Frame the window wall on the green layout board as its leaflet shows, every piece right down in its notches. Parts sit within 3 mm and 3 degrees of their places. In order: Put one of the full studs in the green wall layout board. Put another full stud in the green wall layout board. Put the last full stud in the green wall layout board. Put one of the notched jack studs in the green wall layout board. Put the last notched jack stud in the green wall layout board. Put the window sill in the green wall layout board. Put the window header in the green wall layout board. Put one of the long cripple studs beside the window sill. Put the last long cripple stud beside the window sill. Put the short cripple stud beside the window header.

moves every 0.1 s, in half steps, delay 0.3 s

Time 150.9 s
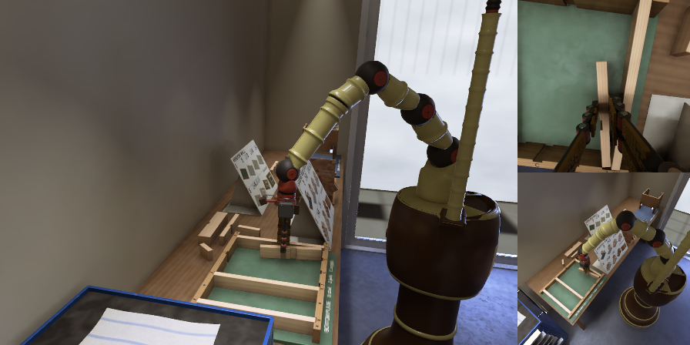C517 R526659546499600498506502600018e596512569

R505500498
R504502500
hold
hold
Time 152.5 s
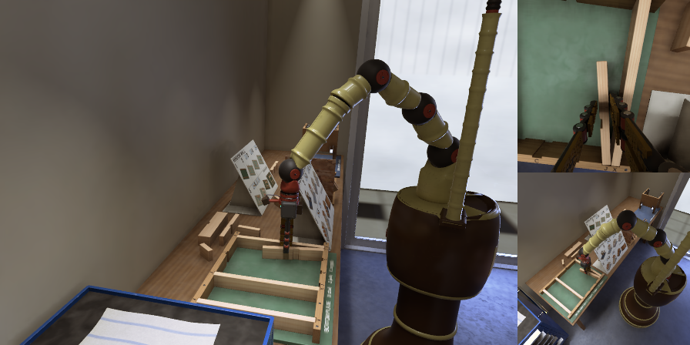C517 R528658546499600498506502600025e597511569

R495492455
R493502449
R495516461
R499534482
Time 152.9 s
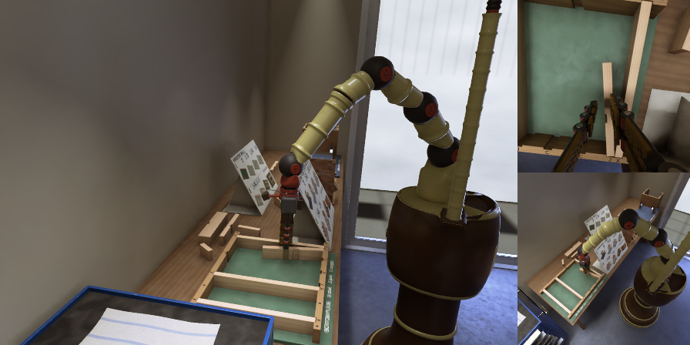C517 R527653542499600498506502600025e599509568

R508538508500506500500
R513520525499514502500
R517500531499518502500
R518494529499520502500
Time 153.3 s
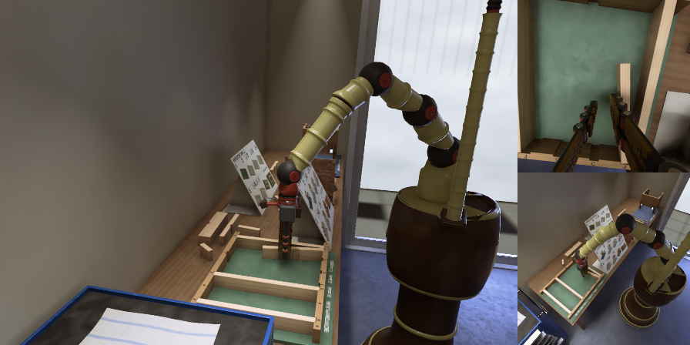C517 R526659536499600499507501600025e596514563

R515496521500516500500
R512498514500512500500
R510498508
hold
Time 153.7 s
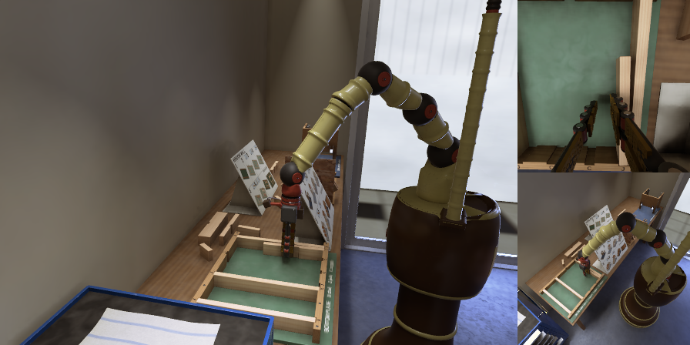C517 R529660542498600499520502598025e597512566

R506496500
R505492493
R503490493
R500492494
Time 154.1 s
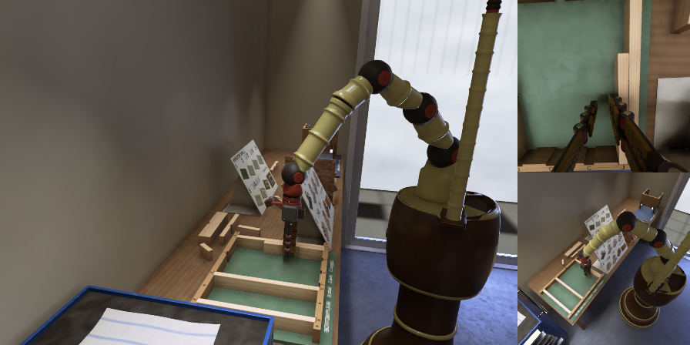C517 R530660542498600499522502598025e598512566

hold
hold
hold
hold
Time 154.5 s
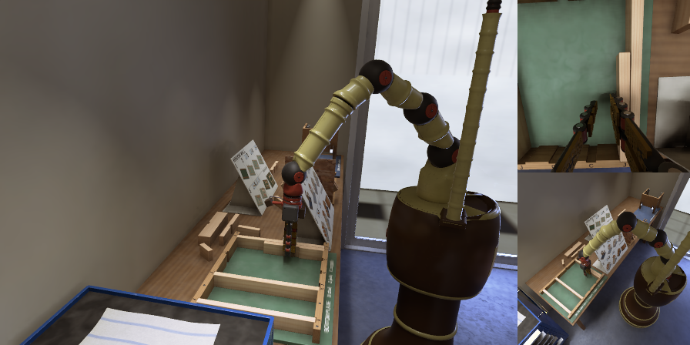C517 R530659541498600499522501598025e598511566

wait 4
R504470500500500500509
R503446503500502500500
R494422515502512505500
R488422534504522510500
R471426553505528515500
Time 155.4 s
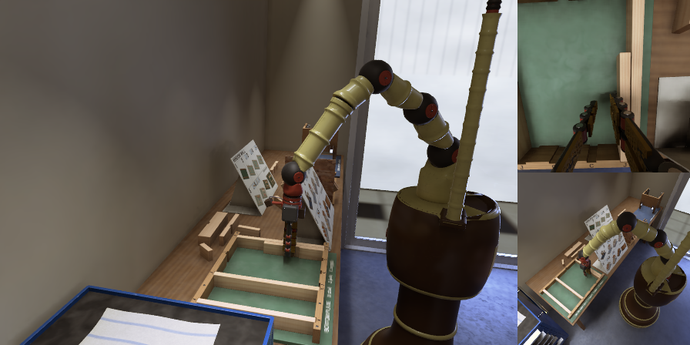C517 R530656541498600499522502598025e600509566

R463440569506532516500
R456452579509534515500
R456460584509534515500
R455464587511534515500
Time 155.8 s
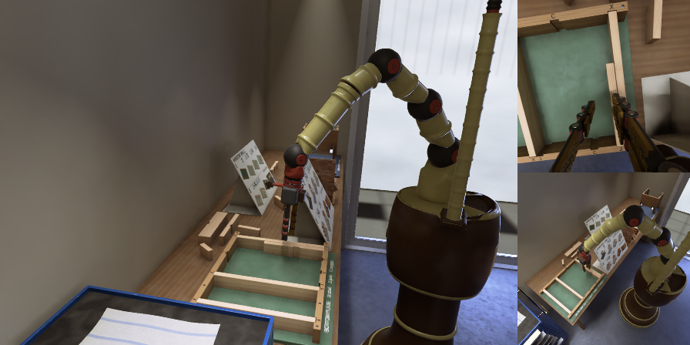C517 R526642548491600502537502593034e606501572

R457468588511536515500
R456472590512536514500
R457474593514534514500
R459476593514534512500
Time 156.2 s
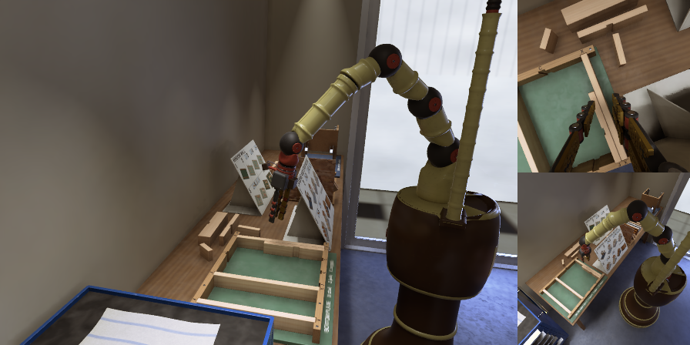C517 R517635563483598509555501583034e607499576

R462478595517534511500
R464480596517534511500
R466482596517534511500
R470484598518536510500
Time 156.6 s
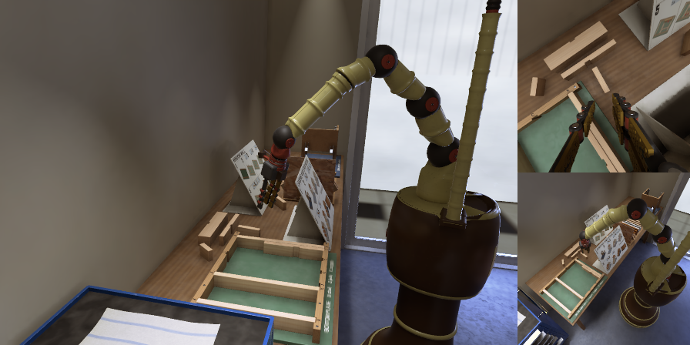C517 R508630581478595522574501567034e605500581

R476486598518536510500
R482486599518534508500
R488488601518534508500
R496490602521534507500
